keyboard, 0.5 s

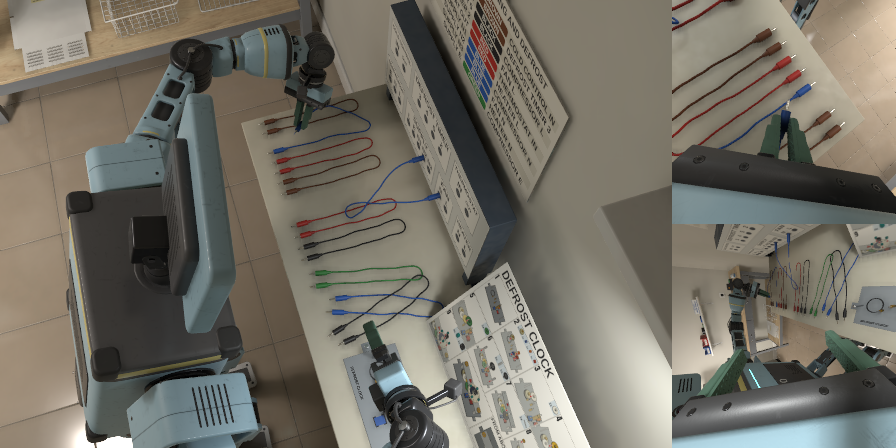R 57 1235 326, -23 55 81, 38 81 -45, 110. L -123 1556 1016, -24 87 -42, -86 0 50, 11. Base. Camera 1623, -2 91 42, 100 2 0

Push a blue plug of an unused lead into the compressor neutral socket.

L> d59 r23 w14 k1 q42 x11
